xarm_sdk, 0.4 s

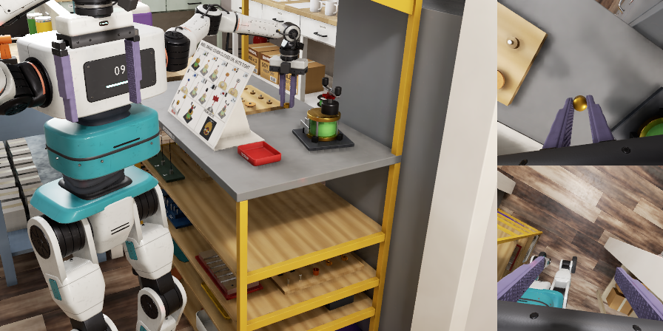R 385 -214 391, 0 0 -100, 0 -100 0, 128. L 50 774 70, 0 0 -100, 94 34 0, 24. Base. Camera 1231 -768 727, -60 68 -43, 75 67 1
right.set_servo_cartesian([384.7, -214.3, 390.6, -180.0, 0.0, 0.0])
right.set_gripper_position(850)
left.set_servo_cartesian([50.1, 774.0, 69.7, -180.0, 0.2, 109.8])
left.set_gripper_position(158)
base.move(0.0, 0.0, 0.0)

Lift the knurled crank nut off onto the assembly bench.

right.set_servo_cartesian([384.7, -214.6, 390.4, -180.0, 0.0, 0.0])
left.set_servo_cartesian([49.9, 773.9, 58.9, -180.0, 0.2, 109.4])
left.set_gripper_position(0)
